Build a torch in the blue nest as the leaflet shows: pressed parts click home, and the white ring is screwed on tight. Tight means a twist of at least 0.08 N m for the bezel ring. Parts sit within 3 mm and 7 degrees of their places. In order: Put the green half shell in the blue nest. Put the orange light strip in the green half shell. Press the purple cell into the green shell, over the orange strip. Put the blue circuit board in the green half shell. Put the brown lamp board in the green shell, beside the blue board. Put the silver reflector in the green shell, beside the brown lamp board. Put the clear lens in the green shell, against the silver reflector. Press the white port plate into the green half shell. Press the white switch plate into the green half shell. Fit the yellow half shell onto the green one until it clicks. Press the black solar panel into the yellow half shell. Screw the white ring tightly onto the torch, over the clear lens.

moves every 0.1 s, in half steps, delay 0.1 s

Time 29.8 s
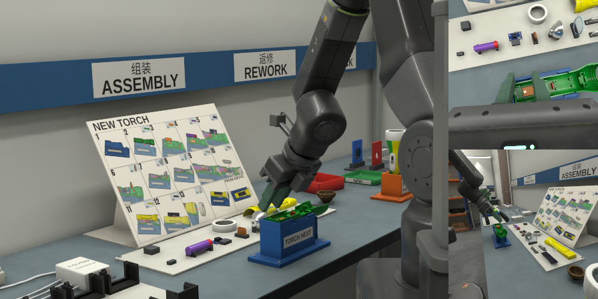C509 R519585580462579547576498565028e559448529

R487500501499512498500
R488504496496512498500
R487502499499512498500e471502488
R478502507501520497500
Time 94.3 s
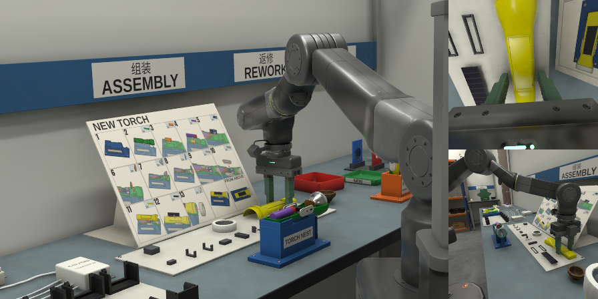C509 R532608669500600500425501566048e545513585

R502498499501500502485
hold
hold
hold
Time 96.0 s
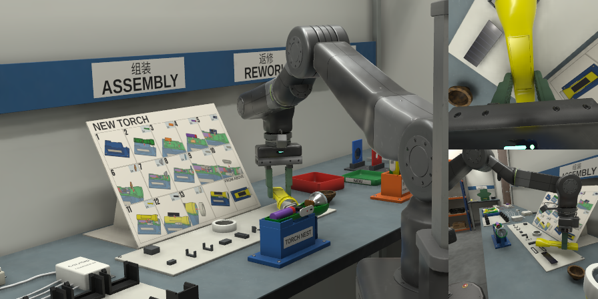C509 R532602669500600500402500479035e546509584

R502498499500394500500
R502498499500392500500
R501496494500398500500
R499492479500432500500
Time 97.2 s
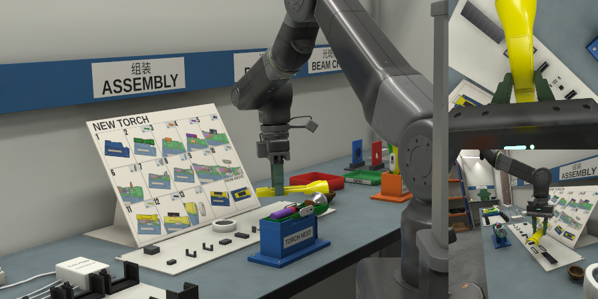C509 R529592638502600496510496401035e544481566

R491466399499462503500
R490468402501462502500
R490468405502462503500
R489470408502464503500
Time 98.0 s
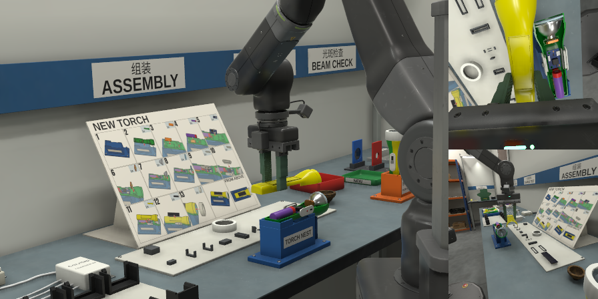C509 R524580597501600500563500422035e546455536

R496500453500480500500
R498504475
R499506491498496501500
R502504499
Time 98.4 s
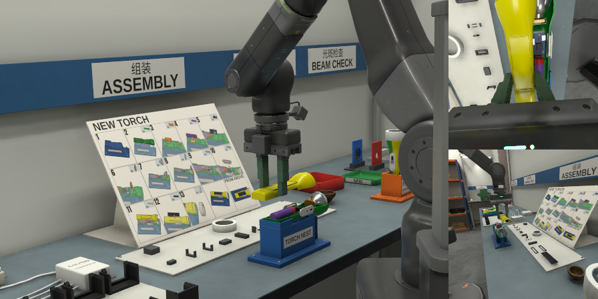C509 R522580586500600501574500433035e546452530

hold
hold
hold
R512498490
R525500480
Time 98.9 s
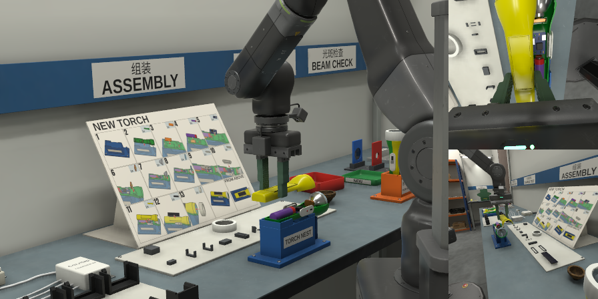C509 R522581586500600500575500434035e546452530

R531502474
R527506476
R516512485
R508516495
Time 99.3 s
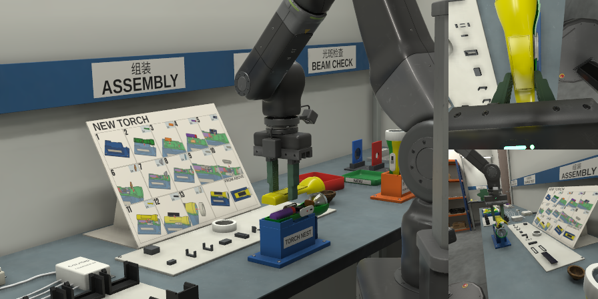C509 R528582582500600500575500434035e549450528

R503518498
R502516499
R502514499
R502512499
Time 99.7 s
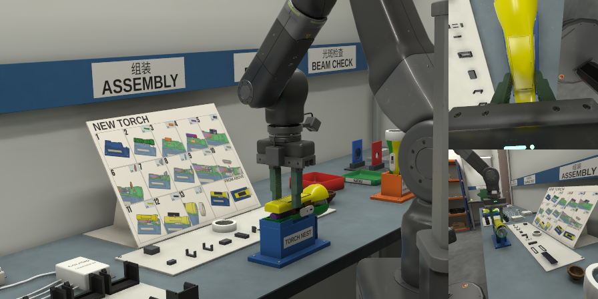C509 R528586581500600500575500434036e547452530

R502510499
R502508499
R502504499
hold
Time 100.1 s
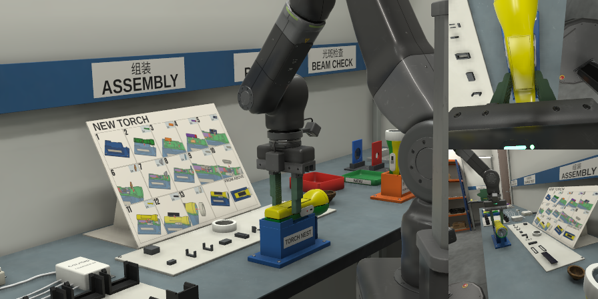C509 R528588581500600500575500434037e546453532

hold
R502500499500502500510
R502500499500502500507
hold
hold
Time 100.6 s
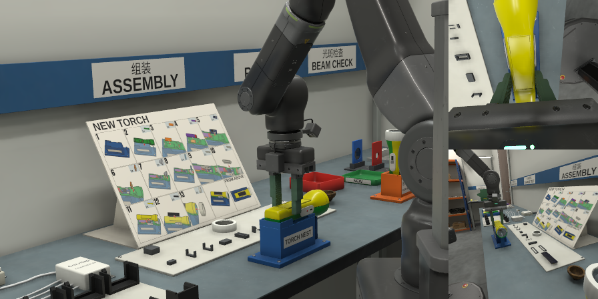C509 R528588581500600500574500433043e546453532

hold
hold
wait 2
R501478497
R504462500
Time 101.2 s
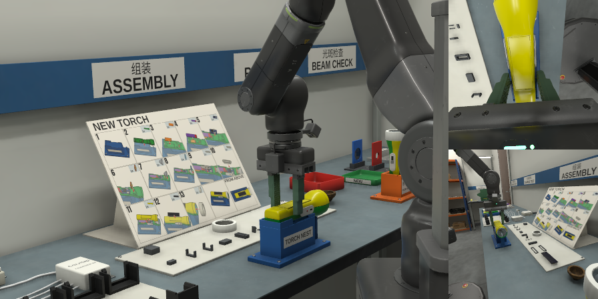C509 R528588581500600500574500433044e546453532

R520472516
R531492530
R522500524
R508500509
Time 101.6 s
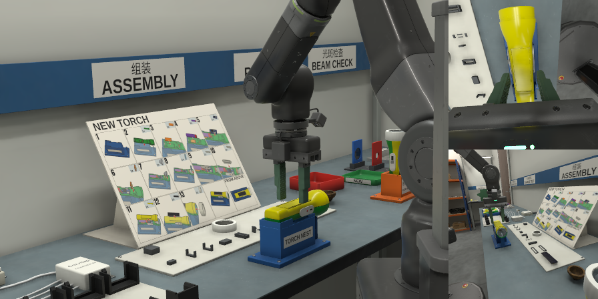C509 R532584585500600500574500433044e550451531

hold
R501500497502500499468
hold
hold
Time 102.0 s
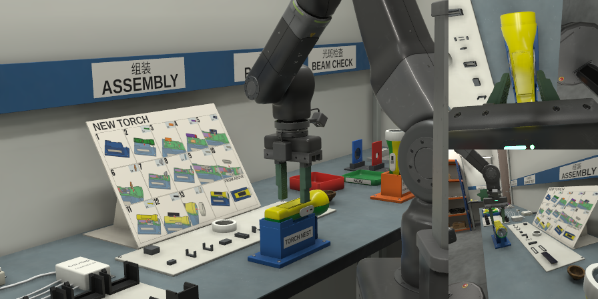C509 R533584586501600500574500433044e550452532

R502498499
hold
hold
hold
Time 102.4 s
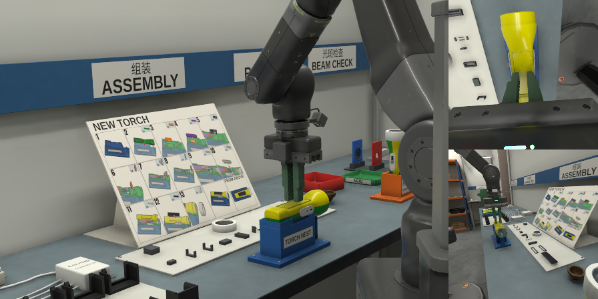C509 R533584586501600500574500433012e550452532

R502504499
R502510499
R502516499
R502518499
R501526497
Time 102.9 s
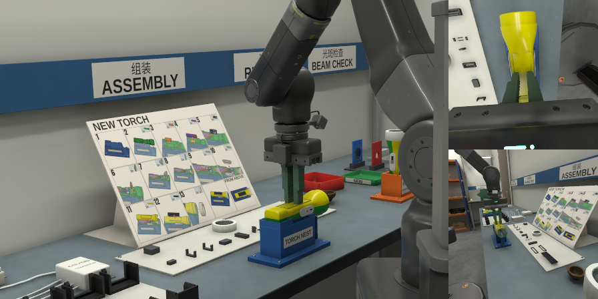C509 R533585586501600501574500433012e549452533

R501534497
hold
R502532499
hold
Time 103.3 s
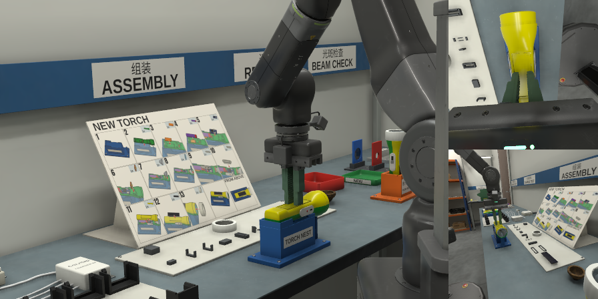C509 R533585586500600501574501433012e549453533

hold
R502520499
R501508497
R501502497
R502496499
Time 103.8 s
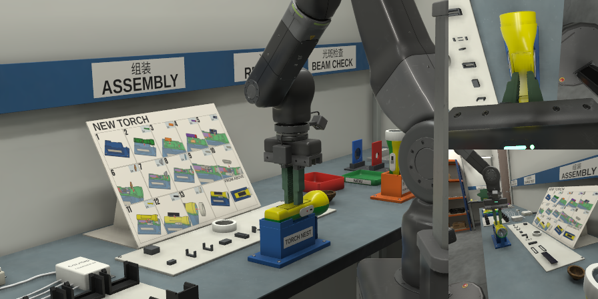C509 R532585586501600501574500433012e549453533

R502490499
R501484502500500500524
R507480522507500496500
R514480548514500489500
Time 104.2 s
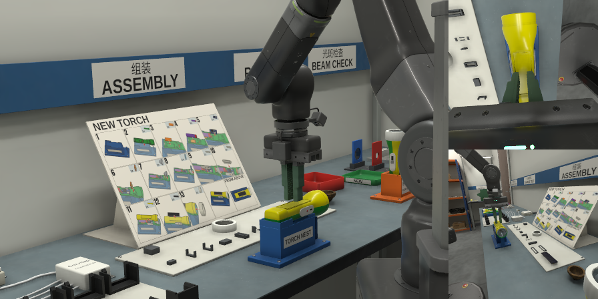C509 R533583587501600501574500433012e550452532

R521480574522500482500
R526480593526502477500
R526484602526504477500
R527494603526504477500
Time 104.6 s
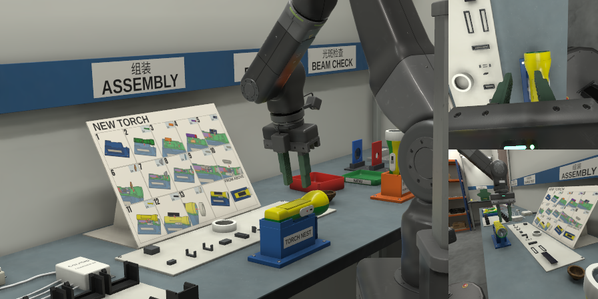C509 R537579604515597517574500432036e549453534

R526516597523502473500
R524534591522500472500
R524546591522498472500
R526548593523498473500
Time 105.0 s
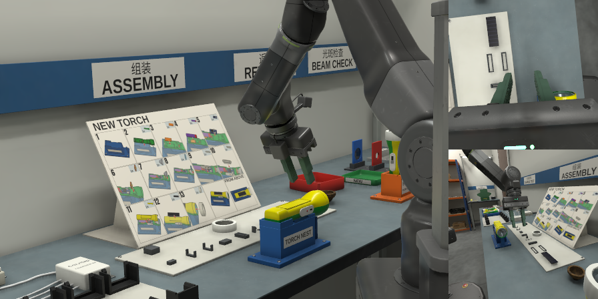C509 R542583625534589531573496431036e544462546

R524548594524498478500
R523548592526496481500
R522546590525496484500
R520542584525496487500
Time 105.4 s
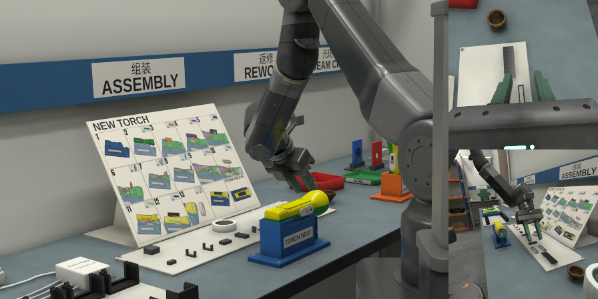C509 R547594646547575546573496432036e540478562

R516532563520496490500
R510522539513496494500
R505508518508496497500
hold
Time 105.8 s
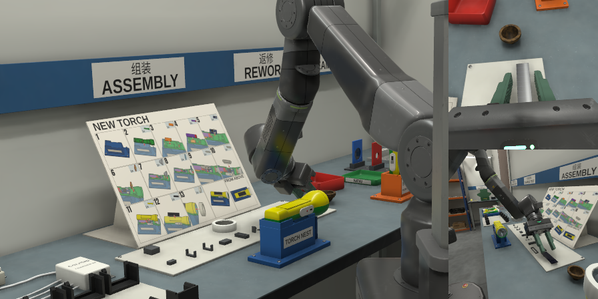C509 R549600658550566556575499434036e541490572

hold
hold
R504510500
R507520503
R507522503
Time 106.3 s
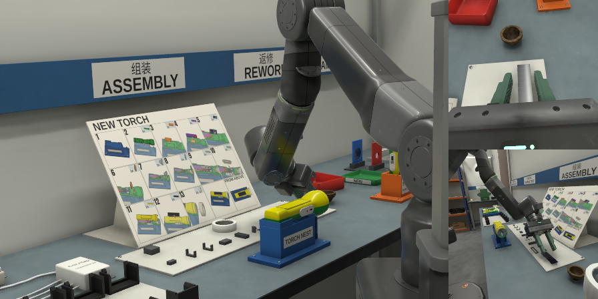C509 R550601658550565557575500434036e541492573

R502516499
R501508497
R501502497
R502500499
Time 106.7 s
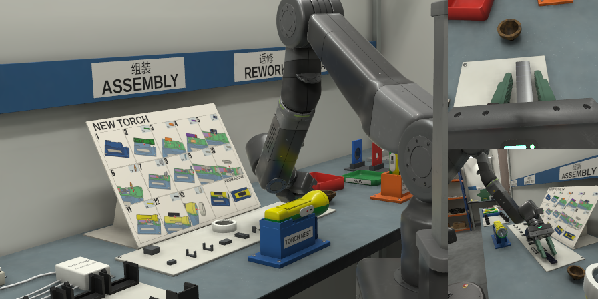C509 R550605659550565557575500434036e541494575

hold
hold
R501498497501500502485
hold
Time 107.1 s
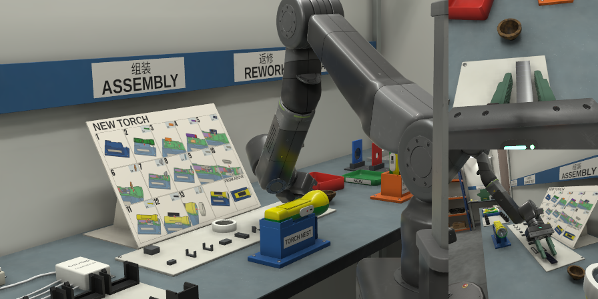C509 R550605659550565557575500434036e541495575

hold
hold
hold
hold
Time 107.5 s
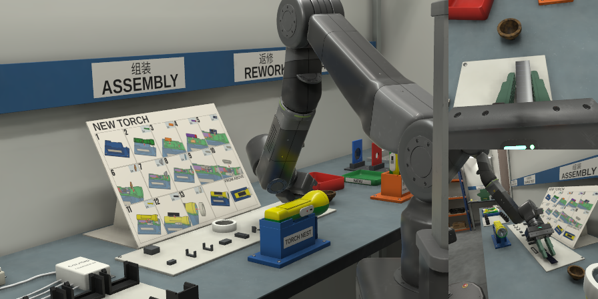C509 R550605659550565557575500434025e541494575

hold
R502498499500500500494
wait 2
R502482499
R501468494
R496462474
R491462452
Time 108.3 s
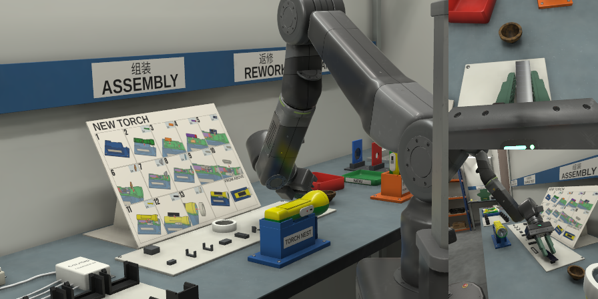C509 R550602659550566557575501434025e541492573

R487454430
R484448415
R481446410
R480446409
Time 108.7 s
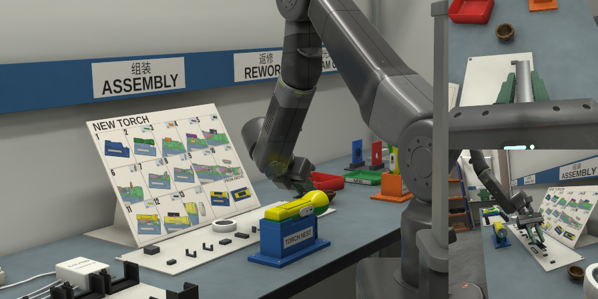C509 R547593645549565557575501434025e540480564

R481450406
R481454403
R480460401
R480466401
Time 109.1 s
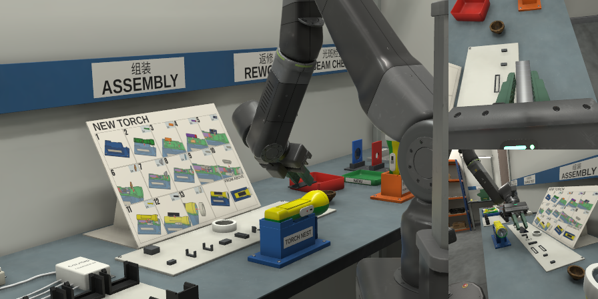C509 R542582625549565558576501434025e538467549

R478478398
R479492395
R478500398497502499500
R480504404
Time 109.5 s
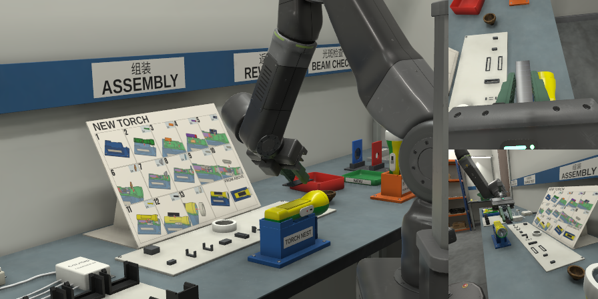C509 R537577603549565558576501434025e535459535

R486510429
R493514455500502500500
R497514481
R498510494
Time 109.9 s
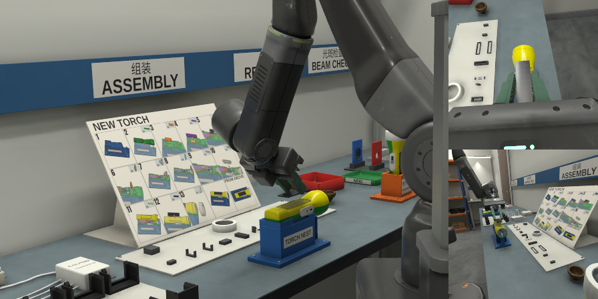C509 R534579587550565557575500434025e530458527

R502506499
hold
hold
hold
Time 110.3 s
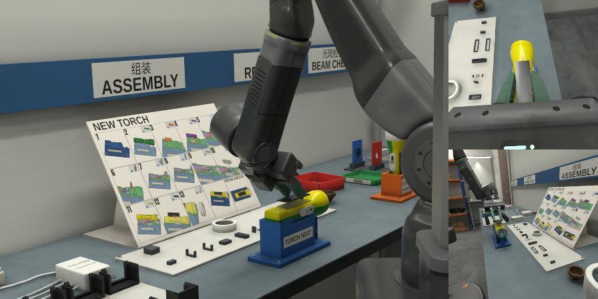C509 R534581587550566556575500433025e529459527

R500506500
R500512500
R500512500
R502510499
hold
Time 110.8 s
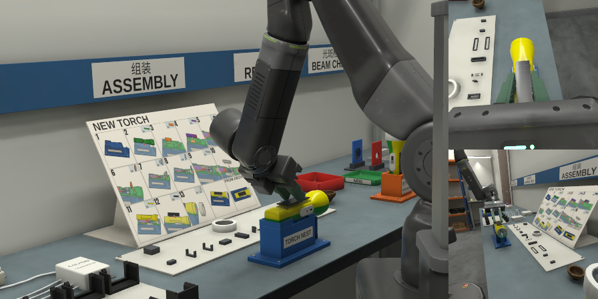C509 R533583587550565556575500433025e527461528

hold
hold
R502500499500500500510
R502500499500500500508
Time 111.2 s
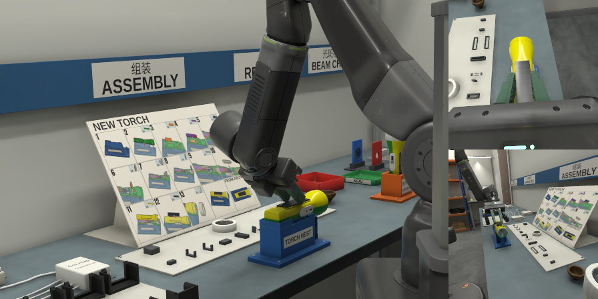C509 R533583587550565556575500433025e527461529

hold
hold
hold
hold
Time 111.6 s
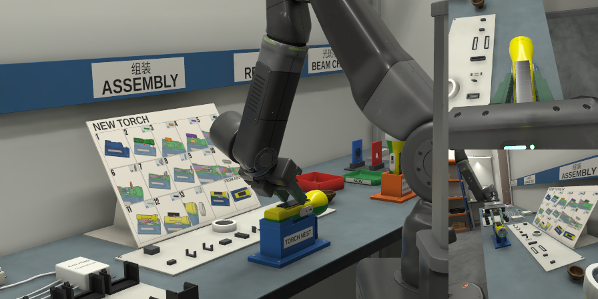C509 R533583587550565556575500433033e527461529

hold
R502490499
R502482499
hold
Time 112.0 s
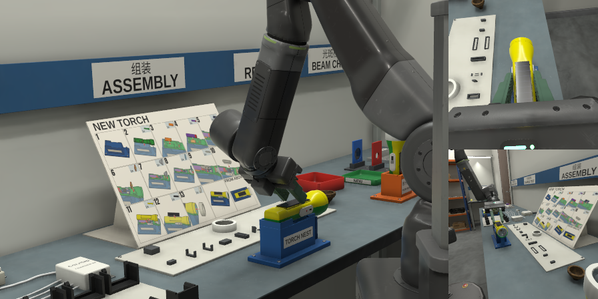C509 R533582587550566556575500433033e527461529

R501498502
hold
R500502500500500500479
R502500499
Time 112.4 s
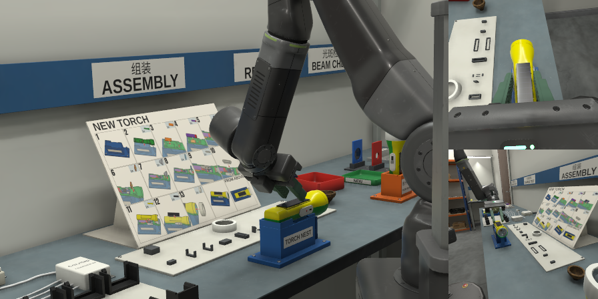C509 R533581587550566556575500433033e528460528

hold
hold
hold
hold
R502502499
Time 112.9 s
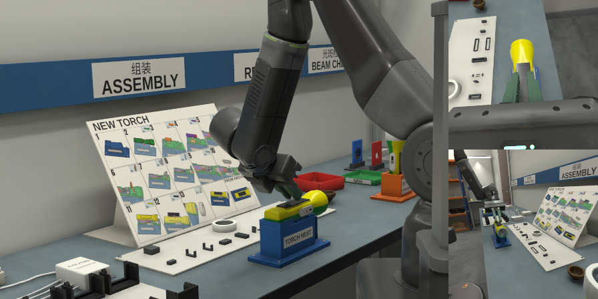C509 R533582587550566556575500433012e528460528

R502506499
R502512499
R502518499498500504500
R502524499496500505500
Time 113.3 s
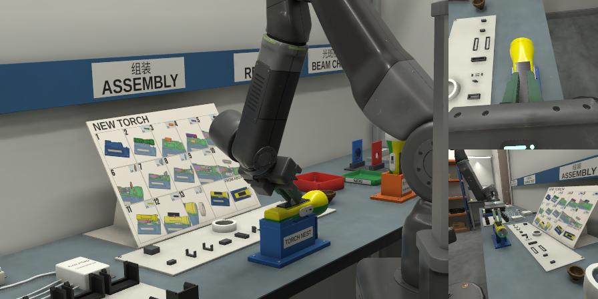C509 R533583587550565557575500434012e527461529

R503532501495500503500
R504536502493500504500
hold
R507536503
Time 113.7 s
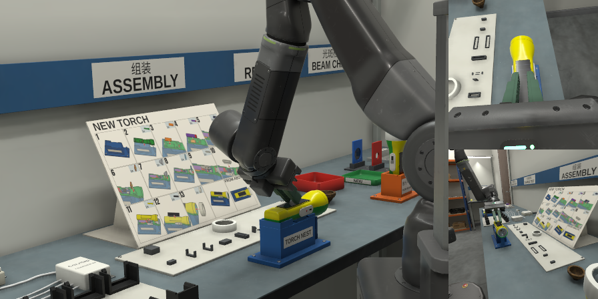C509 R533583587550566556575501434012e527461529

hold
hold
R504522502495500503500
R502508499498500501500
R503502501
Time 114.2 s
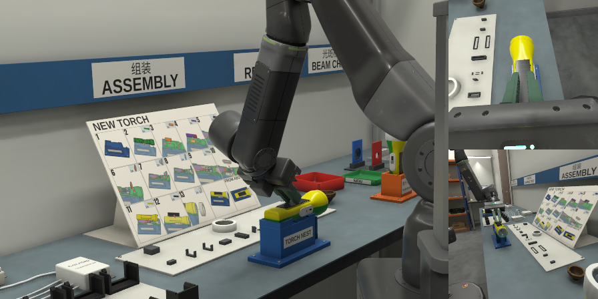C509 R532583586550565557575500434012e527461529

R503494501498500501500
R504476500
R503462498
R502464496
